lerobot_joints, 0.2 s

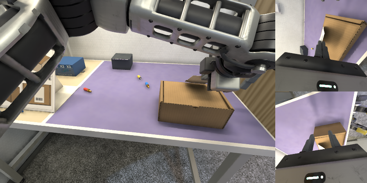R joints 109 24 -103 49 -62 92 -75, 584 -183 138, 0 22 -98, -98 -17 -4, 47. L joints 121 -2 -105 89 -108 83 11, 515 -63 169, 76 11 -64, -63 -10 -77, 0. Torso joints 305. Base. Head 18 34. Camera 124 28 347, 78 26 -56, 31 -95 0
{"right_j1.pos": 109.3, "right_j2.pos": 24.2, "right_j3.pos": -103.2, "right_j4.pos": 49.2, "right_j5.pos": -62.1, "right_j6.pos": 92.4, "right_j7.pos": -75.1, "right_grip.pos": 43, "left_j1.pos": 121.2, "left_j2.pos": -1.9, "left_j3.pos": -104.8, "left_j4.pos": 89.3, "left_j5.pos": -108.3, "left_j6.pos": 82.7, "left_j7.pos": 11.4, "left_grip.pos": 0, "t1.pos": 305.3, "forward.pos": 0.0, "left.pos": 0.0, "turn_left.pos": 0.0, "pan.pos": 18.3, "tilt.pos": 34.3}

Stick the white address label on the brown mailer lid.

{"right_j1.pos": 109.3, "right_j2.pos": 24.3, "right_j3.pos": -103.2, "right_j4.pos": 49.3, "right_j5.pos": -62.1, "right_j6.pos": 92.3, "right_j7.pos": -75.1, "right_grip.pos": 43, "left_j1.pos": 120.8, "left_j2.pos": -2.8, "left_j3.pos": -106.9, "left_j4.pos": 92.5, "left_j5.pos": -109.2, "left_j6.pos": 82.1, "left_j7.pos": 16.0, "left_grip.pos": 0, "t1.pos": 306.0, "forward.pos": 0.0, "left.pos": 0.0, "turn_left.pos": 0.0, "pan.pos": 18.2, "tilt.pos": 34.4}
